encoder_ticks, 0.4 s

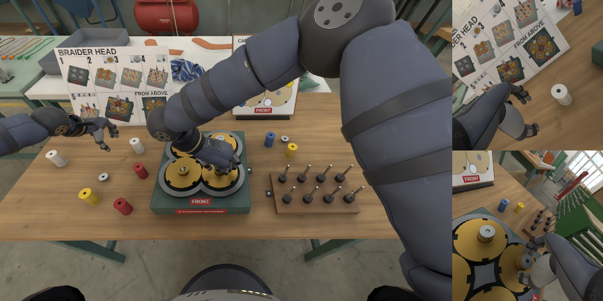R joints 114 -14 -125 89 114 -90 172, 427 20 114, 1 0 -100, 9 -100 0, 41, tips 15 19 124, 23 74 126, 7 75 126, -10 41 65, -21 39 59. L joints 86 72 -105 96 62 -41 41, 570 419 61, 0 0 -100, -100 -4 0, 50, tips 15 -14 124, 24 -79 126, 6 -79 125, -10 -40 66, -21 -39 59. Torso joints 686. Base. Head 0 52. Camera 126 0 570, 62 0 -78, 0 -100 0
3348,1891,628,3066,3347,1025,4009,41,15,19,124,23,74,126,7,75,126,-10,41,65,-21,39,59,3029,2870,858,3142,2757,1586,2515,50,15,-14,124,24,-79,126,6,-79,125,-10,-40,66,-21,-39,59,686,0,0,2048,2048,2636

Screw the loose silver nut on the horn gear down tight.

3349,1924,625,3097,3315,1031,3994,41,15,19,124,24,75,125,7,75,126,-10,40,66,-21,39,59,3029,2869,858,3141,2756,1585,2516,50,15,-14,124,23,-80,126,6,-80,125,-10,-40,66,-21,-39,60,686,0,0,2048,2048,2636
